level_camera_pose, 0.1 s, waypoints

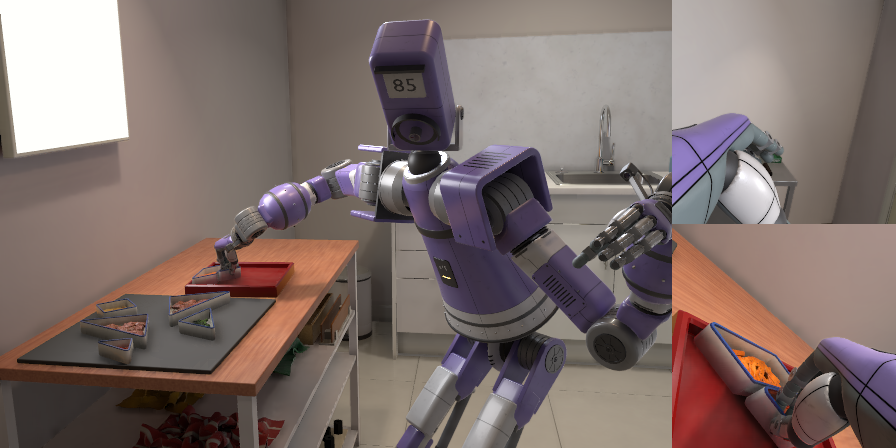R -318 501 1871, 2 93 38, -75 -24 62, 0, tips 15 39 124, 21 55 125, 4 54 125, -13 50 121. L 339 227 884, -83 54 -14, 11 41 91, 96, tips 15 12 123, 21 -106 124, 4 -106 125, -13 -107 122. Base. Camera 550, -1 20 98, 100 3 0
R420625718502593538425476562000t500500500i500500500m500500500r500500500 L585557471417554486511541591096t500500500i500500500m500500500r500500500 B500500500

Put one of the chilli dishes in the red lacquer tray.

R420626718501592538426475562000t499518493i499488495m500496498r501497499
